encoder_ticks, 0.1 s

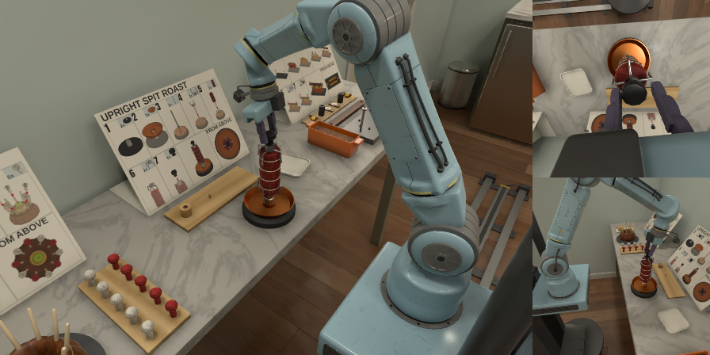R joints -14 25 -27 97 -19 88 130, 506 -53 248, -24 -3 -97, -16 99 1, 38. Torso joints 535. Base. Camera 5 611 722, 49 -63 -60, -78 -62 1
1885,2333,1737,3153,1836,3044,3530,38,535,0,0,2048

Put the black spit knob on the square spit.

1899,2275,1758,3226,1933,2854,3490,38,535,0,0,2048
